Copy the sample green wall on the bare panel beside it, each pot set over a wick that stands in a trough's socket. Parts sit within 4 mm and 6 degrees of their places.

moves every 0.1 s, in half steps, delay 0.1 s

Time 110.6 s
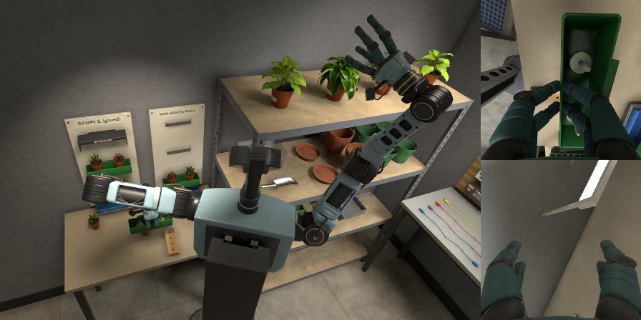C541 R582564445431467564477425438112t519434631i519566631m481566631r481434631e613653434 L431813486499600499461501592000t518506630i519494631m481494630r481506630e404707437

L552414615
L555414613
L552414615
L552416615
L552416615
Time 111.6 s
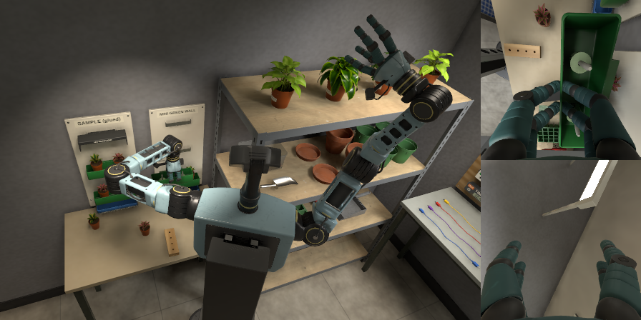C541 R582564445431468564477425438112t519434631i519566631m481566631r481434631e613653434 L450781532500600499461501592000t518506630i519494631m481494630r481506630e411723467

L546426595
L538440575502502500500t500474483i500539466
L523462546
hold
L505490507502500500500
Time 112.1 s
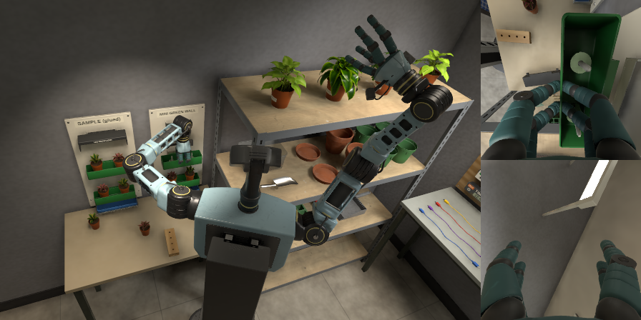C541 R582564445431467564477425438112t519434631i519566631m481566631r481434631e613653434 L459767550500600498462501592000t518506630i519494631m481494630r481506630e423723484

hold
hold
hold
L493500515498498500500
L487502532496498499500
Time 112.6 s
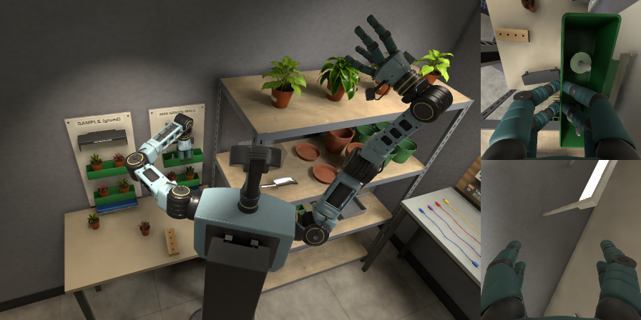C541 R582564445431467564477425438112t519434631i519566631m481566631r481434631e613653434 L459766552500600499462501592000t518506630i519494631m481494630r481506630e424723485

L481502545494498499500
L480504549494498499500
L483504542
L487504532
L492508519500500500500
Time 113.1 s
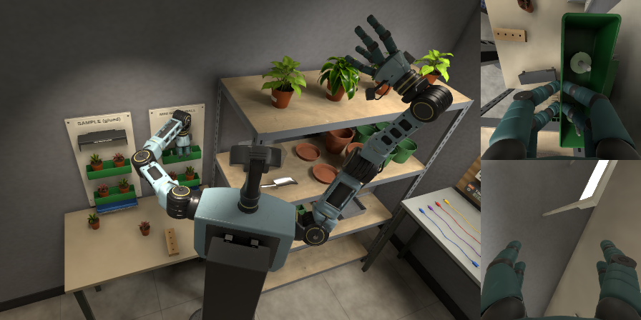C541 R582564445431468564477425438112t519434631i519566631m481566631r481434631e613653434 L456767559501600495460505592000t518506630i519494631m481494630r481506630e430723490

L496512507
L500520500
L500526500
L500528498504500503500
L501526496507500504500
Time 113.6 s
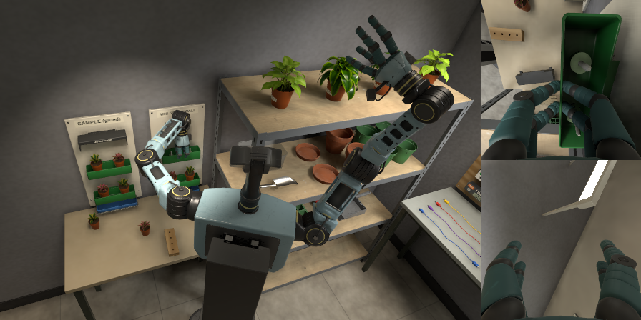C541 R582564444431467564477425438112t519434631i519566631m481566631r481434631e613653434 L455770562501600494461506592000t518506630i519494631m481494630r481506630e432724492

L501522496511500504500
L501516496513500505500
L499510496
hold
hold
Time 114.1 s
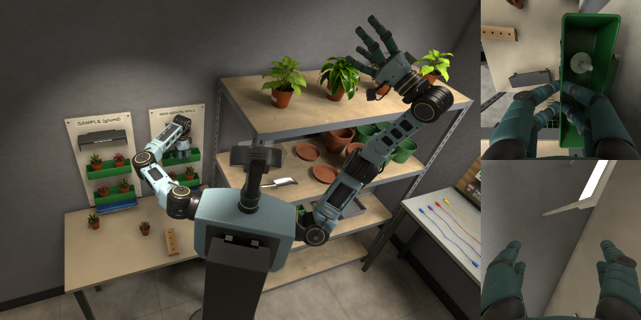C541 R582564444431467564477425438112t519434631i519566631m481566631r481434631e613653434 L455774561498600501461499592000t518506630i519494631m481494630r481506630e429725490

hold
hold
hold
Lt500486493i500523486m500522487r500478487
L498504500t501500500i500499500m500499500r500499500
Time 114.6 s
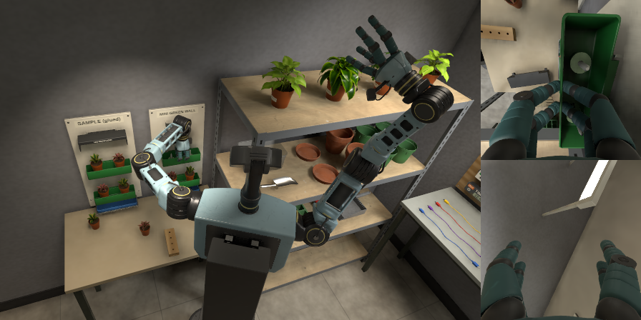C541 R583564445431467564477425438112t519434631i519566631m481566631r481434631e613653434 L455774561498600501461498592000t518506630i519494631m481494630r481506630e429725489

Lt500502500i500498500m500498500r500502500
Lt500504500i500497500m500497500r500504500
Lt500507500i500493500m500494500r500508500
Lt500507501i500492500m500493500
Lm500494500
